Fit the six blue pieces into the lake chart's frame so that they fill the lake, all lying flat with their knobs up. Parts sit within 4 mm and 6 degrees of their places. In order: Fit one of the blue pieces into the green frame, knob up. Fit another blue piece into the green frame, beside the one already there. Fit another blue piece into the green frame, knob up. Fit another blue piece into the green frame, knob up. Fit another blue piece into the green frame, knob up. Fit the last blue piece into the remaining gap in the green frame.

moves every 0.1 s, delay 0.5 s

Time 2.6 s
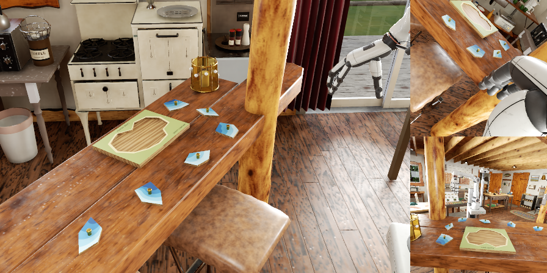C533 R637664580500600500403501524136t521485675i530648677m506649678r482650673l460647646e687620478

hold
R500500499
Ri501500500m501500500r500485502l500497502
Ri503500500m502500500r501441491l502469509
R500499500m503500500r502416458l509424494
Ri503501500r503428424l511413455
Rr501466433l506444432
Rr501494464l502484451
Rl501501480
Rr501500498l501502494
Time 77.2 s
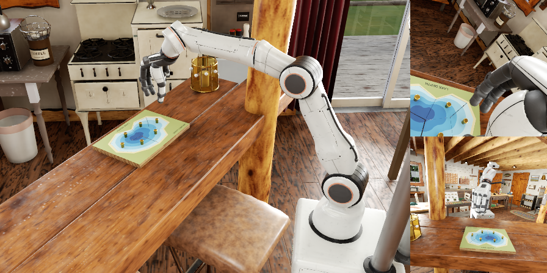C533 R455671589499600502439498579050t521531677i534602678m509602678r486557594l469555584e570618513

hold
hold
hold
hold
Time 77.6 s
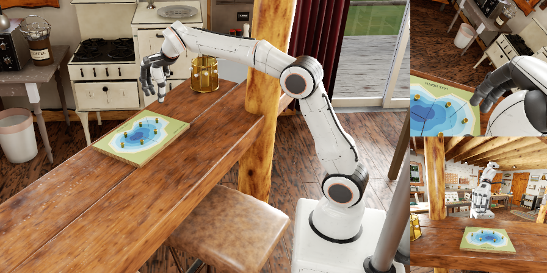C533 R455671589499600502439498579050t521531677i534602678m509602678r486557594l469555584e570618513

hold
hold
hold
hold
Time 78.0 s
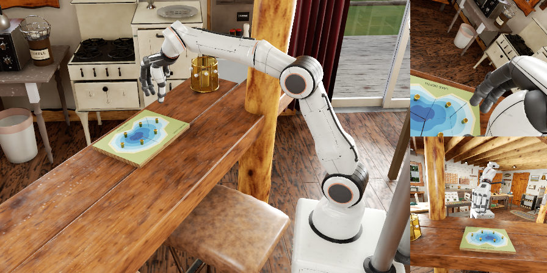C533 R455671589499600502439498579050t521531677i534602678m509602678r486557594l469555584e570618513

done
